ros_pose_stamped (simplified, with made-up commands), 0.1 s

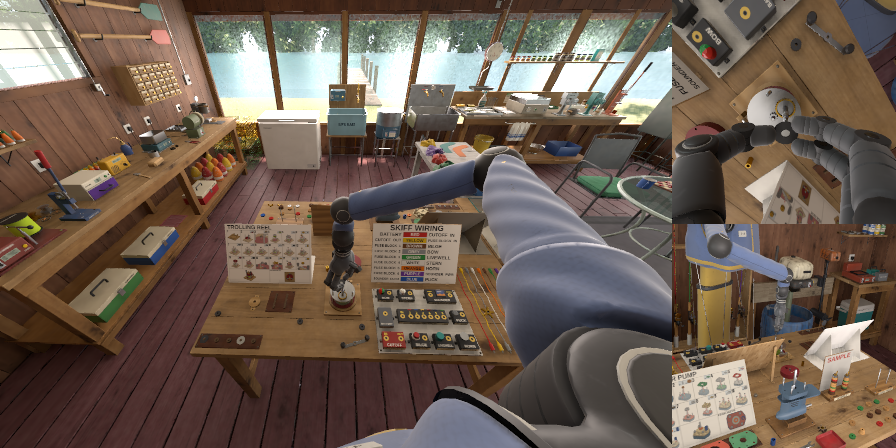R 655 -270 158, 0 0 -100, -41 91 0, 17, tips 0 -21 158, 15 18 159, -15 20 160. Base. Camera 137 -39 938, 72 -28 -63, -37 -93 0
pose: {position: {x: 0.6549, y: -0.2699, z: 0.1584}, orientation: {x: 0.209, y: -0.978, z: 0.000, w: 0.001}}
gripper: {position: 0.0170}
thumb: {thumb_x: 0.0000, thumb_y: -0.0206, thumb_z: 0.1579}
index: {index_x: 0.0152, index_y: 0.0178, index_z: 0.1589}
middle: {middle_x: -0.0152, middle_y: 0.0200, middle_z: 0.1598}
base: {forward: 0.0000, left: 0.0000, turn_left: 0.000}

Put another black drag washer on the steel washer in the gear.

pose: {position: {x: 0.6478, y: -0.2726, z: 0.1521}, orientation: {x: 0.209, y: -0.978, z: -0.001, w: 0.000}}
gripper: {position: 0.0142}
thumb: {thumb_x: 0.0000, thumb_y: -0.0197, thumb_z: 0.1576}
index: {index_x: 0.0152, index_y: 0.0168, index_z: 0.1582}
middle: {middle_x: -0.0152, middle_y: 0.0188, middle_z: 0.1596}
